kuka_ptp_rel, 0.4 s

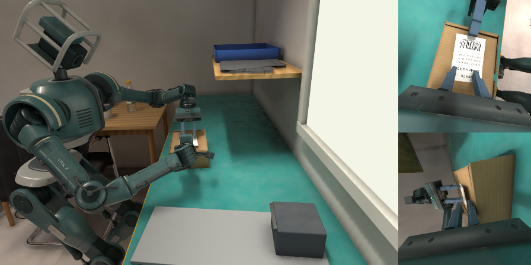R joints 49 21 -46 81 114 -67 -159, 486 43 92, -16 96 -25, 7 -24 -97, 12. L joints 58 51 -51 106 93 -77 147, 469 145 90, 11 -58 -81, -98 -18 -1, 37. Torso joints 254. Base. Camera 707 -949 539, -16 92 -36, 99 16 -4

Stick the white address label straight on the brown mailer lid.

R: GRIP(13.0)
L: PTP_REL {A1 -0.61, A2 1.57, A3 0.68, A4 0.12, A5 1.02, A6 -0.09, A7 -1.35}
L: GRIP(37.3)
